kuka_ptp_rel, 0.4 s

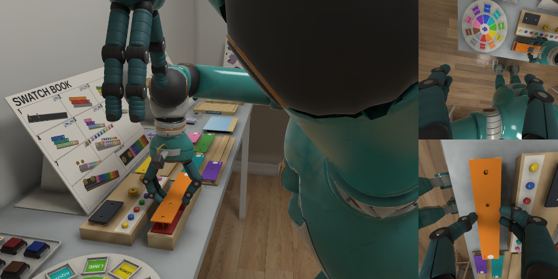R joints 118 38 -66 111 95 -99 105, 399 19 64, 0 -2 -100, 100 -9 0, 37, tips 0 -27 145, 12 27 146, -12 27 146. L joints 169 85 -91 103 -47 116 -30, 375 250 346, 0 0 -100, 0 -100 0, 126, tips 0 75 145, 12 -74 147, -12 -74 147. Torso joints 339. Base. Camera 265 622 431, 9 -93 -36, -100 -10 0

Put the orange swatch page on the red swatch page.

R: PTP_REL {A1 0.21, A2 0.21, A3 -1.24, A4 0.15, A5 -0.14, A6 1.19, A7 0.43}
R: GRIP(21.7)
L: PTP_REL {A1 -0.05, A2 -0.01, A3 -0.02, A4 0.04, A5 -0.01, A6 -0.06, A7 0.00}
